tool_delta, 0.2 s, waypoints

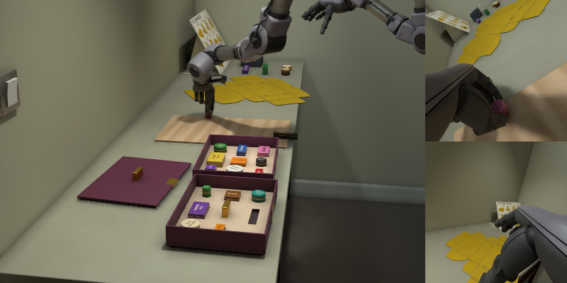R 383 342 2310, -56 82 6, -43 -36 83, 96, tips 15 -12 123, 26 105 124, 5 106 125, -16 106 122, -40 102 103. L -16 644 2155, 0 100 0, -12 0 -99, 21, tips 15 -29 124, 22 -65 125, 5 -65 124, -11 -40 64, -27 -38 58. Base. Camera 676, 0 33 94, 100 0 0

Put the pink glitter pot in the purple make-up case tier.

R500500500 L500500500500500500485t502489497i499508498m500504499r500500497l500500498 B500500500
